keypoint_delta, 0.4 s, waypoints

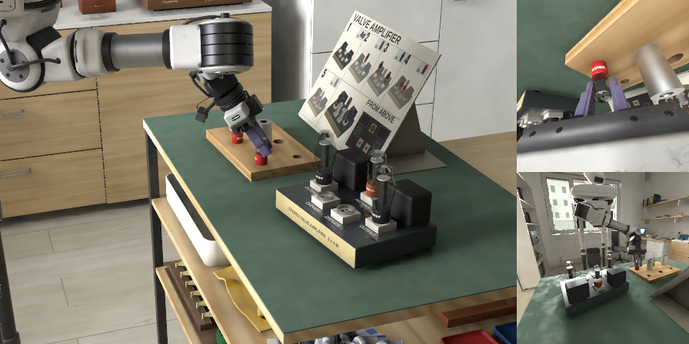R 13 712 1735, 54 84 -3, 7 -1 100, 25. Base. Camera 773, 0 41 91, 100 0 0

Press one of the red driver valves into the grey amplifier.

R493448448504499537496500489 B500500500
